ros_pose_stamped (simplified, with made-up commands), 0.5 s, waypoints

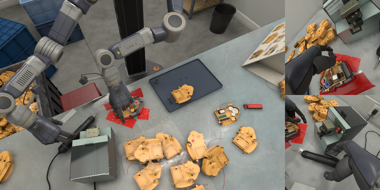R 562 -435 82, -23 20 -95, 85 51 -10, 60, tips 15 10 124, 23 84 125, 6 85 125, -10 40 66, -21 39 60. L 518 -201 53, -5 2 -100, -99 -16 5, 0, tips 33 -80 95, 29 -111 121, 5 -40 67, -10 -37 62, -22 -37 62. Base. Camera 883 -178 738, -50 11 -86, 28 96 -4
right_pose: {position: {x: 0.5619, y: -0.4352, z: 0.0822}, orientation: {x: -0.494, y: -0.855, z: -0.028, w: 0.153}}
right_gripper: {position: 0.0600}
right_thumb: {thumb_x: 0.0151, thumb_y: 0.0095, thumb_z: 0.1245}
right_index: {index_x: 0.0232, index_y: 0.0845, index_z: 0.1250}
right_middle: {middle_x: 0.0060, middle_y: 0.0846, middle_z: 0.1253}
right_ring: {ring_x: -0.0100, ring_y: 0.0402, ring_z: 0.0663}
right_little: {little_x: -0.0214, little_y: 0.0393, little_z: 0.0597}
left_pose: {position: {x: 0.5179, y: -0.2007, z: 0.0528}, orientation: {x: 0.761, y: -0.648, z: -0.026, w: 0.008}}
left_gripper: {position: 0.0000}
left_thumb: {thumb_x: 0.0331, thumb_y: -0.0797, thumb_z: 0.0946}
left_index: {index_x: 0.0289, index_y: -0.1114, index_z: 0.1210}
left_middle: {middle_x: 0.0055, middle_y: -0.0403, middle_z: 0.0667}
left_ring: {ring_x: -0.0097, ring_y: -0.0373, ring_z: 0.0621}
left_little: {little_x: -0.0217, little_y: -0.0367, little_z: 0.0620}
base: {forward: 0.0000, left: 0.0000, turn_left: 0.000}

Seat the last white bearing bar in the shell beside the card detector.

right_pose: {position: {x: 0.5618, y: -0.4352, z: 0.0823}, orientation: {x: -0.494, y: -0.855, z: -0.028, w: 0.153}}
right_gripper: {position: 0.0605}
right_thumb: {thumb_x: 0.0153, thumb_y: 0.0097, thumb_z: 0.1245}
right_index: {index_x: 0.0237, index_y: 0.0853, index_z: 0.1246}
right_middle: {middle_x: 0.0060, middle_y: 0.0848, middle_z: 0.1253}
right_ring: {ring_x: -0.0100, ring_y: 0.0403, ring_z: 0.0663}
right_little: {little_x: -0.0210, little_y: 0.0396, little_z: 0.0595}
left_pose: {position: {x: 0.5112, y: -0.1950, z: 0.0516}, orientation: {x: 0.737, y: -0.676, z: -0.023, w: 0.006}}
left_thumb: {thumb_x: 0.0331, thumb_y: -0.0785, thumb_z: 0.0944}
left_index: {index_x: 0.0290, index_y: -0.1101, index_z: 0.1218}
left_middle: {middle_x: 0.0055, middle_y: -0.0402, middle_z: 0.0643}
left_ring: {ring_x: -0.0097, ring_y: -0.0375, ring_z: 0.0594}
left_little: {little_x: -0.0215, little_y: -0.0366, little_z: 0.0555}
base: {forward: -0.0001, left: 0.0000, turn_left: 0.000}
